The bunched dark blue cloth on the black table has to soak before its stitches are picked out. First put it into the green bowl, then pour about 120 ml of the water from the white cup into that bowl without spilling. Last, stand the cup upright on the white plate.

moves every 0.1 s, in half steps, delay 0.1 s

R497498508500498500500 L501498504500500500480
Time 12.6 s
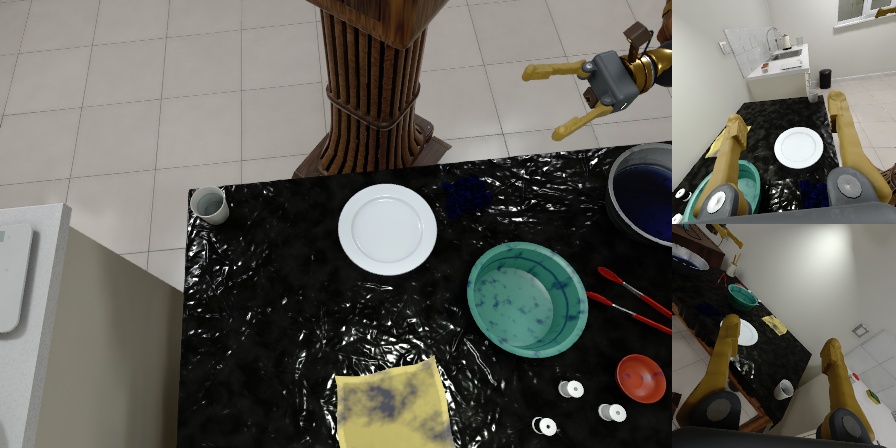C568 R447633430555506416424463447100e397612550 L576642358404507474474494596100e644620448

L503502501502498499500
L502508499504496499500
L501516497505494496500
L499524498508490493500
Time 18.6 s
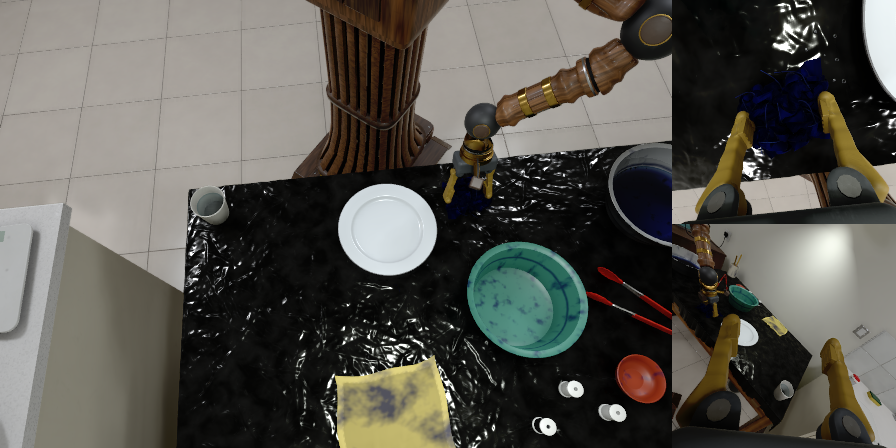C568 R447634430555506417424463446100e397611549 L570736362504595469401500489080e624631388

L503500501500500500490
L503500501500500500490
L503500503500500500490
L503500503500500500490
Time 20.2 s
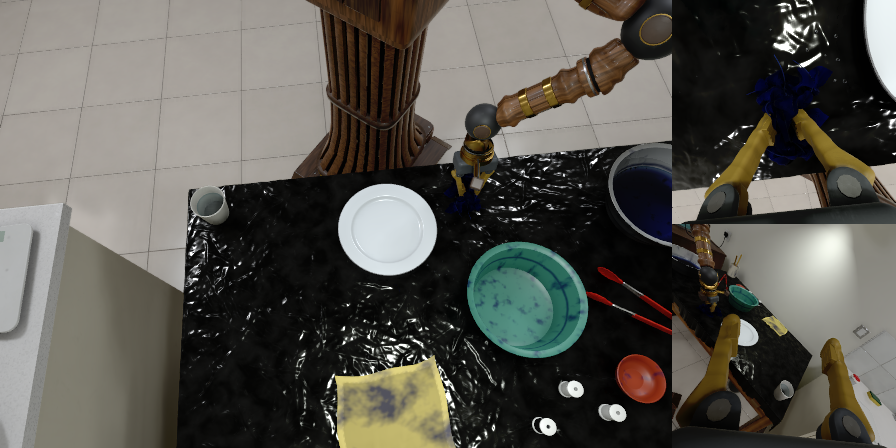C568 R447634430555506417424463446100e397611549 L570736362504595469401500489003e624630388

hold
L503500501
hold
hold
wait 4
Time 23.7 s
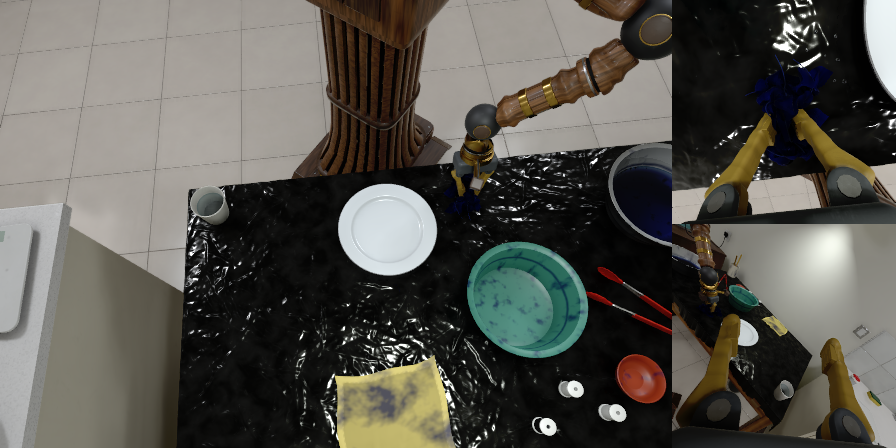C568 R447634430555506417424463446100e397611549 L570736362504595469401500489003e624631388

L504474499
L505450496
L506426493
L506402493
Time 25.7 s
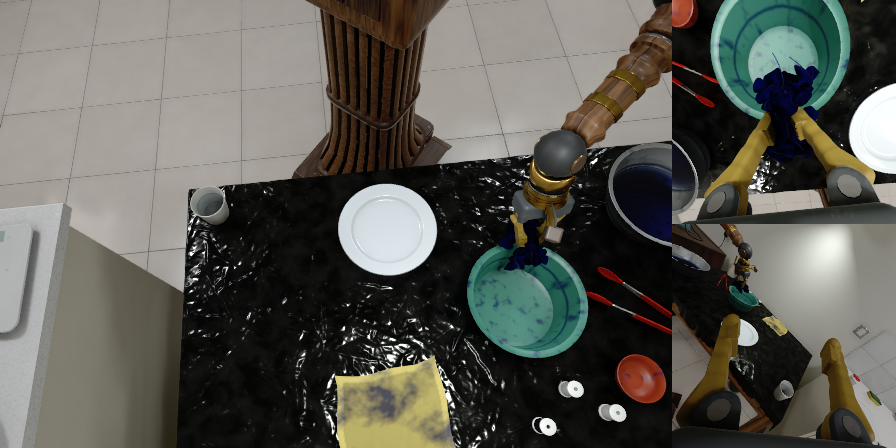C568 R447634430555506417424463446100e397611549 L584697318505593464401500486003e629618394

L522498446
L514500469
hold
hold
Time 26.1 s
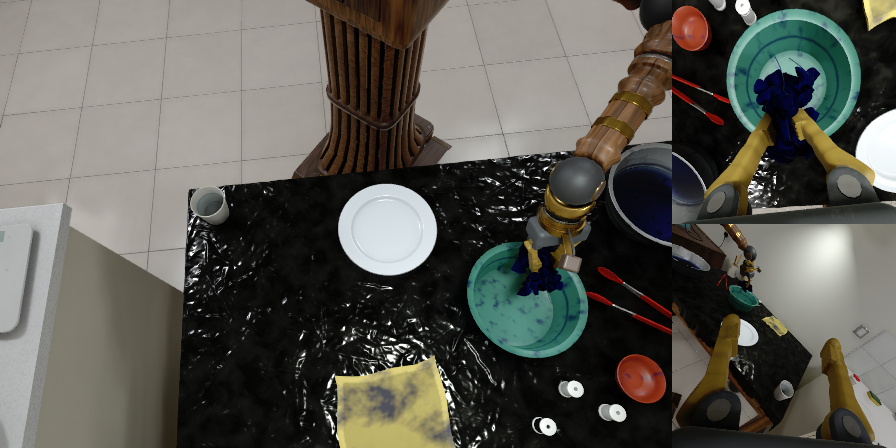C568 R447634430555506417424463446100e397611549 L589697305505593463401500485003e626621390

hold
L501498504
hold
hold
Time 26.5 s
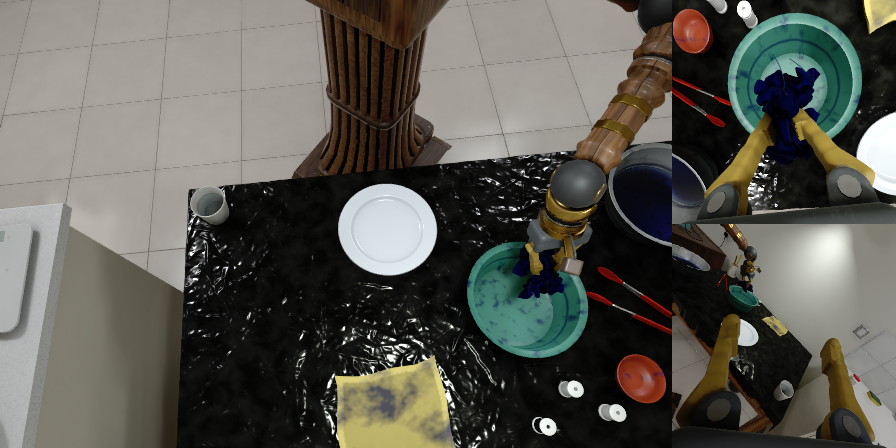C568 R447634430555506417424463446100e397611549 L589697304505593463401500485003e626622389

hold
hold
hold
L504510500
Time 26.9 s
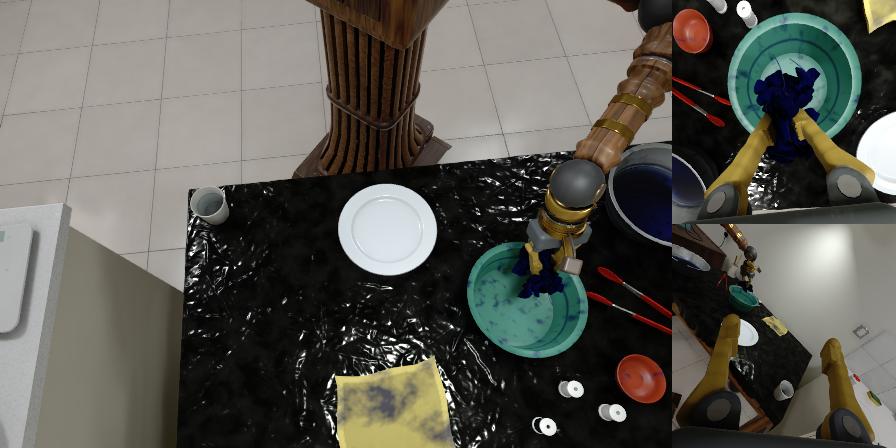C568 R447634430555506417424463446100e397611549 L589697304506593462401500485003e626622389

L506522498
L506544493
L505564490
L506586487497498499500
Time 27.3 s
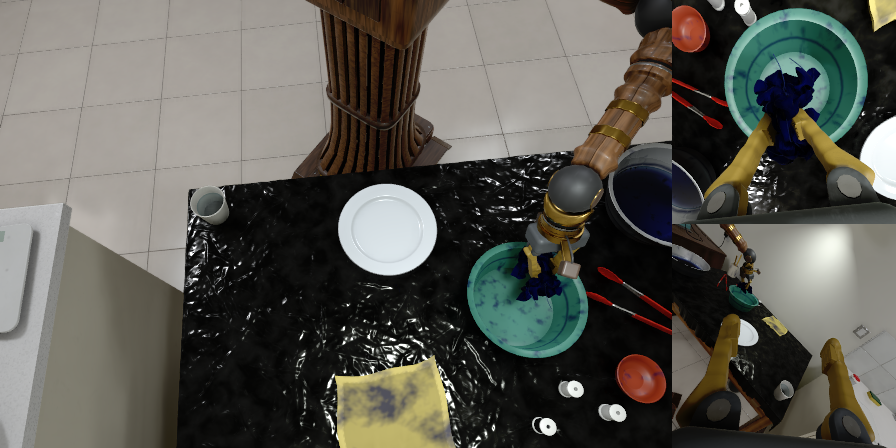C568 R447634430555506417424463446100e397611549 L589702303506593463401500485003e625623388

L506600489
L506604493e447570458
L503598497e450572466
L503584501
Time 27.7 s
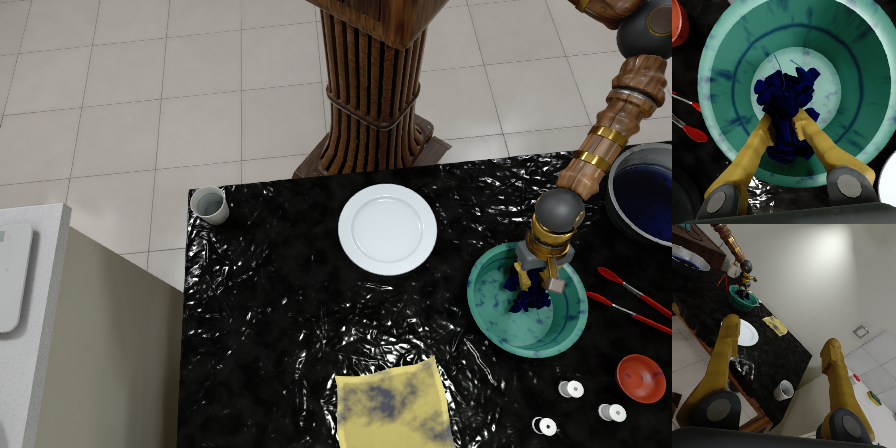C568 R447634430555506417424463446100e397611549 L590717301506592462401500484003e621629384

L503568503
L503546503
L503530503500500500540
L501514504500500500540
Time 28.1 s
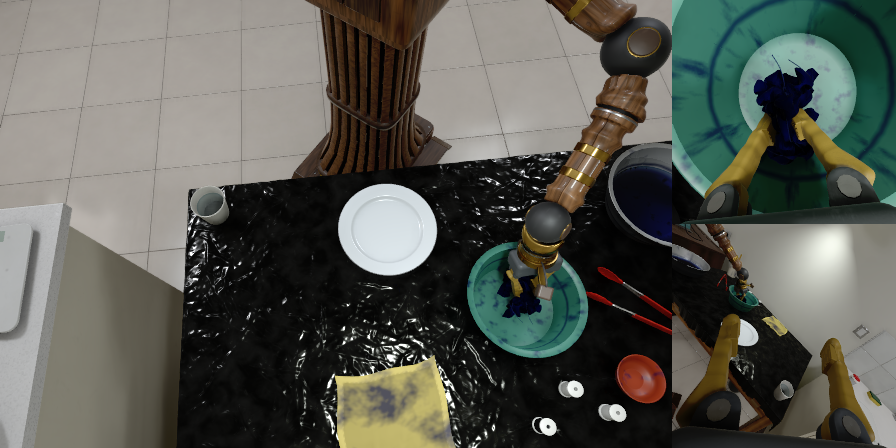C568 R447634430555506417424463446100e397611549 L590728301506592462401500484003e617635382

L501506504500500500540
L501500504500500500540
L501500504500500500534
L501498504
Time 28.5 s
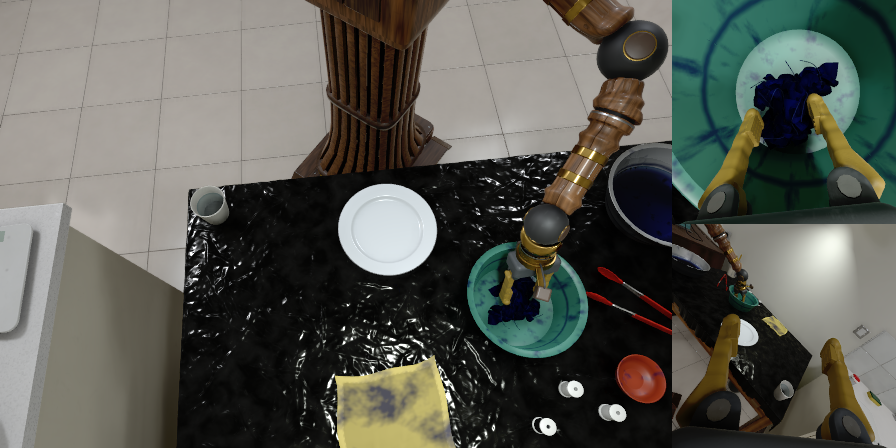C568 R447634430555506417424463446100e397611549 L590730301506592462401500484066e616637382

hold
hold
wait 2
L500496504
hold
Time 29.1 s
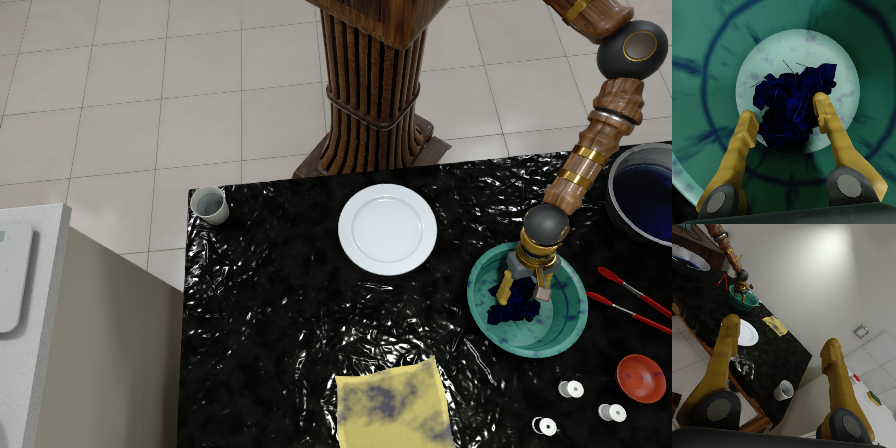C568 R447634430555506417424463446100e397611549 L590730301506592462401500484070e616637382

hold
hold
L502486506
L501470508
L499444513
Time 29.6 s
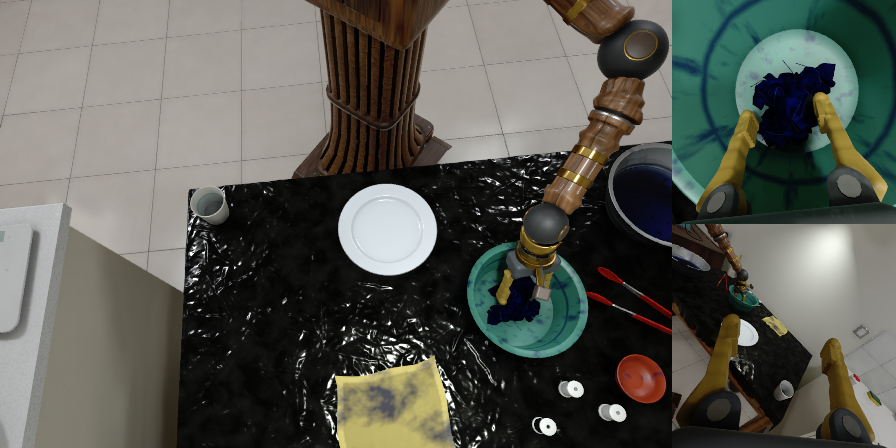C568 R447634430555506417424463446100e397611549 L590729301506592462401500484070e616636382

L493422520498500501500
L479406528496504501500
L462400534494508502530
L436408540493514503500
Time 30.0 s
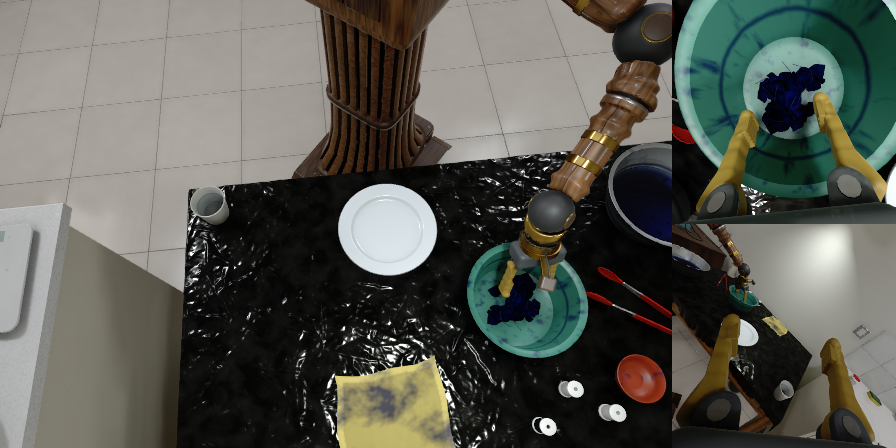C568 R447634430555506417424463446100e397611549 L588718303506592462401500485070e621630384

L412424543491520504500
L392444547490524506500
L377460548488528507500
L370476551486530508500
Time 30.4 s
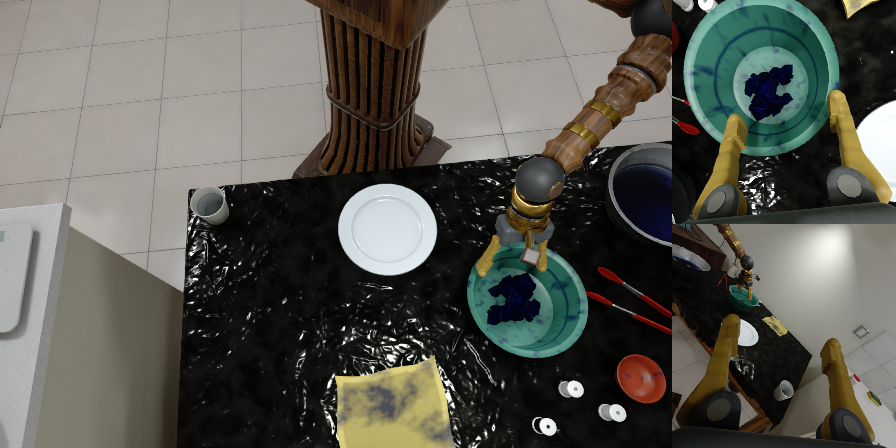C568 R447634430555506417424463446100e397611549 L576705310500590457400498494100e624624388

L364490553486530508500
L362500554484530508500
L361504552484530508500e444562455
L362508554484530508500
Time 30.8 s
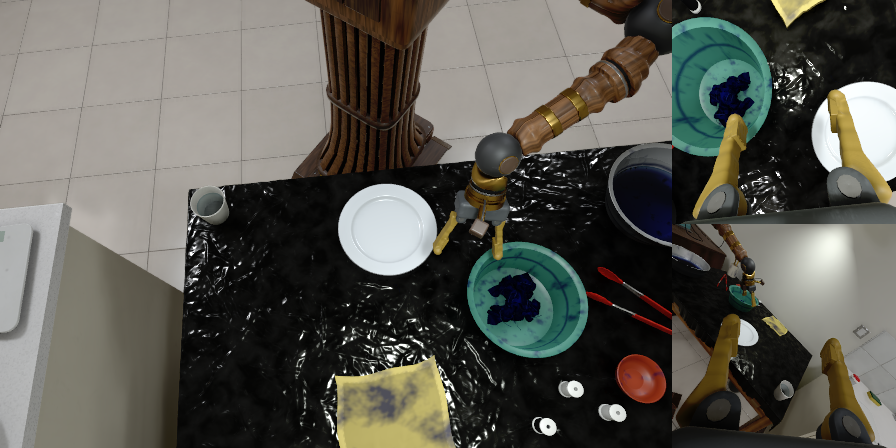C568 R447634430555506417424463446100e397611549 L554703317489586451401494511100e622627385

L363510556486530508500
L363508556484530508500
L362508554484530508500
L362508554484530508500e412578461
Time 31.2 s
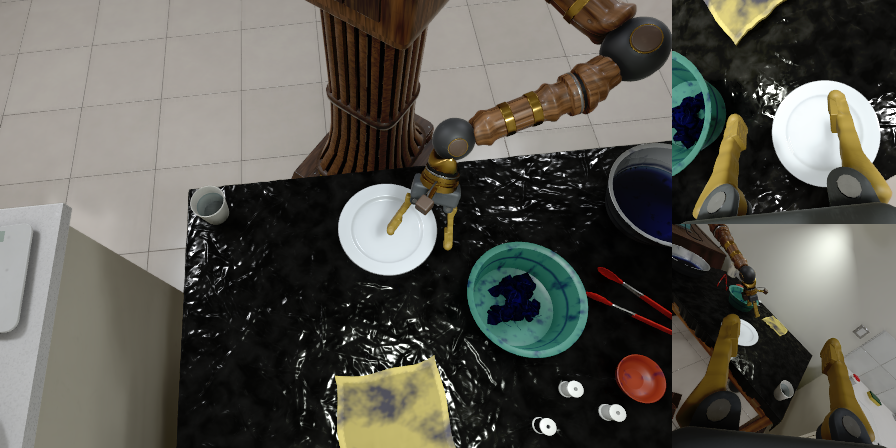C568 R447634430555506417424463446100e397611549 L531704325477581447404492528100e615635380

L360508555486532508500e407580466
L361508557486532508500
L363508556486530508500
L363508556484530508500
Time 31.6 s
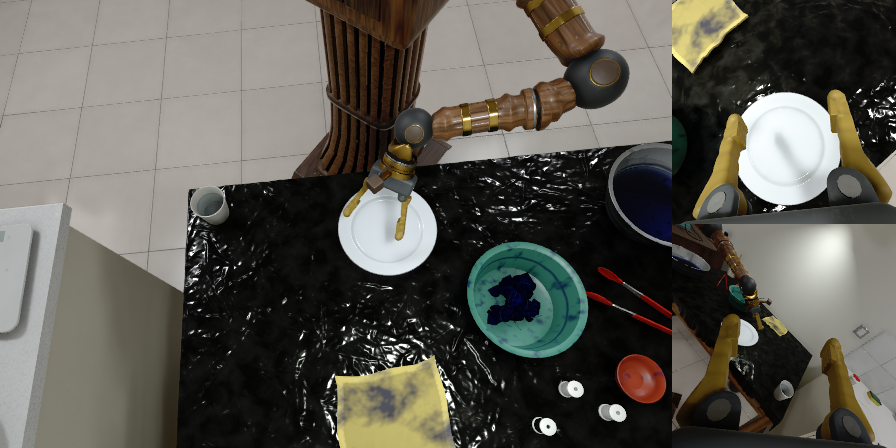C568 R447634430555506417424463446100e397611549 L508706334465576445411491545100e603646375

L363508556484530508500
L363508556484530508500e386562489
L362508558484530508500e384558494
L362508558486530508500e382552499
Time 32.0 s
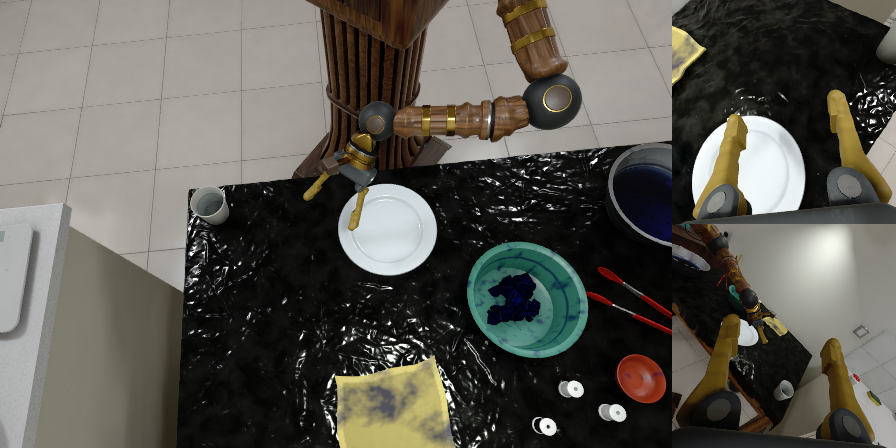C568 R447634430555506417424463446100e397611549 L486708342453569446420492560100e588655372

L362508558485532506500e381546504
L363508556485532506500
L363508556486530508500
L362510554486528508500
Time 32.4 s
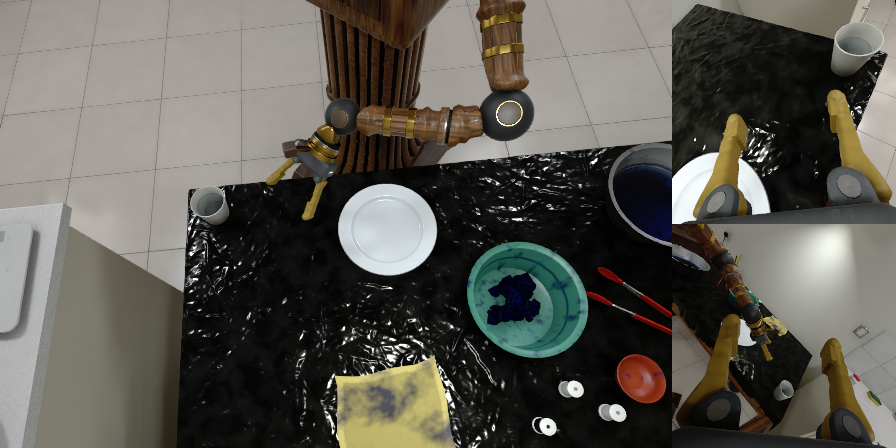C568 R447634430555506417424463446100e397611549 L463709351441563449432495573100e572663372

L363512551486526508500
L374512545488524507500
L390512537491520506500
L417510528493514503500
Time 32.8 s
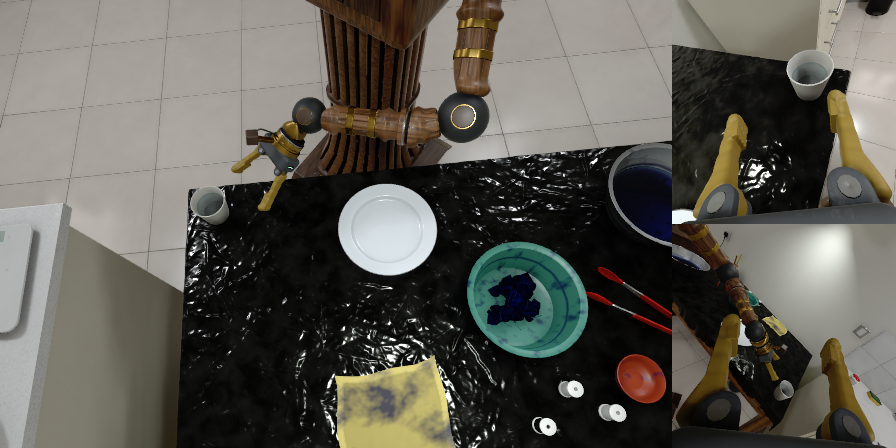C568 R447634430555506417424463446100e397611549 L441711358432557454443498582100e554667375

L441506519494510502500
L468504512
hold
L497500503
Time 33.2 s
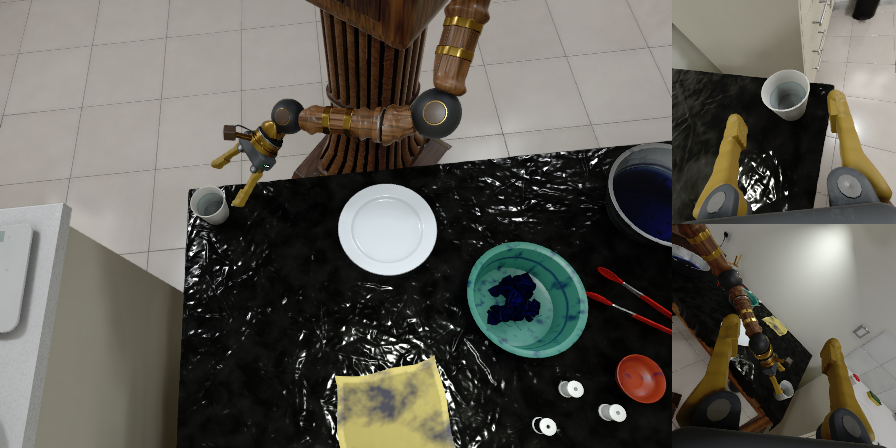C568 R447634430555506417424463446100e397611549 L429713362428554457449501586100e544668378

hold
hold
hold
L499504503
L495512498
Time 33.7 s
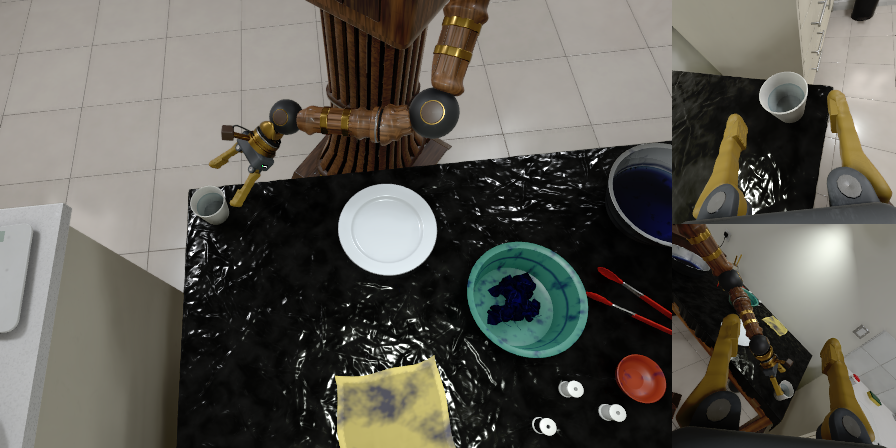C568 R447634430555506417424463446100e397611549 L428713362428554457449501586100e543668378

L485526495
L479538489502500499500
L471550486
L467556481
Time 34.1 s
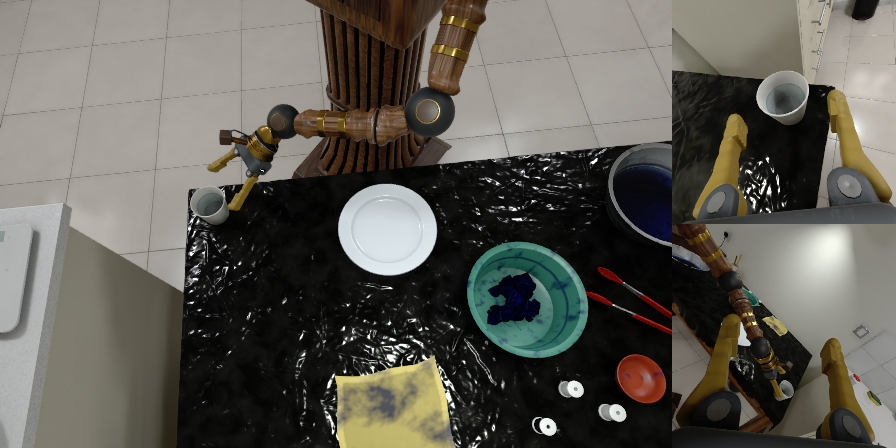C568 R447634430555506417424463446100e397611549 L426716360428554457449500586100e541669380

L465556482
L465552482
L471540486
L476530488
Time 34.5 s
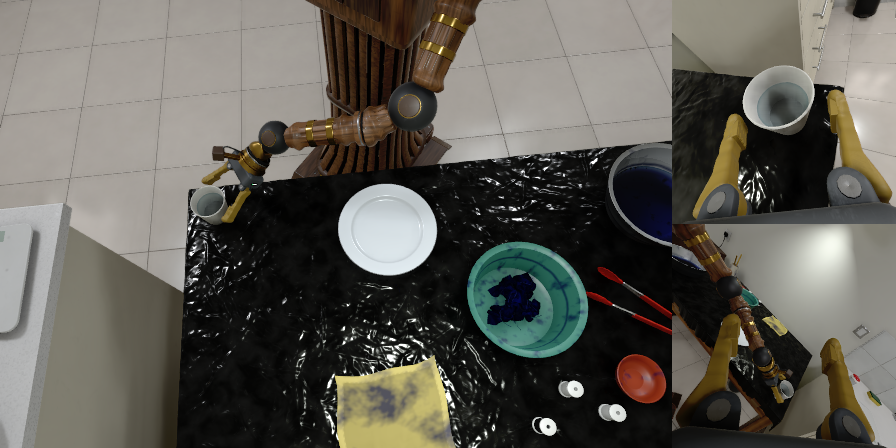C568 R447634430555506417424463446100e397611549 L420725357428554457449500586100e533670385

L483518494
L490510497
L496504500
L501502504502502499500
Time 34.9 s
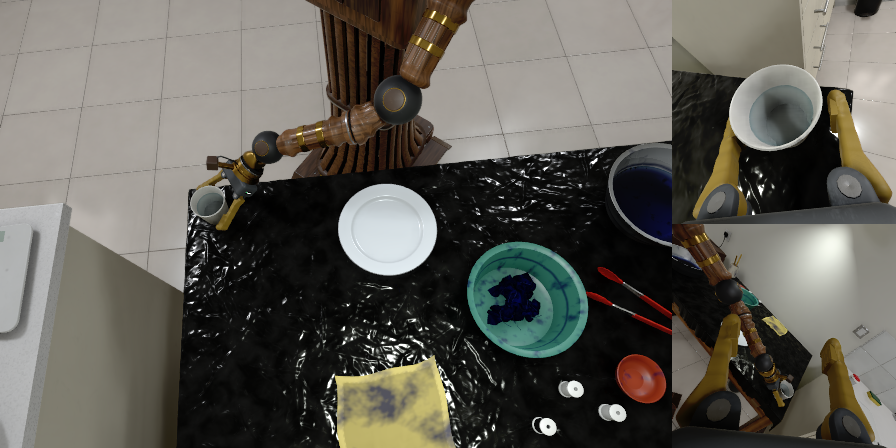C568 R447634430555506417424463446100e397611549 L416730354428554457449500586100e527671389

L504500505
L507500506502500499472
hold
hold
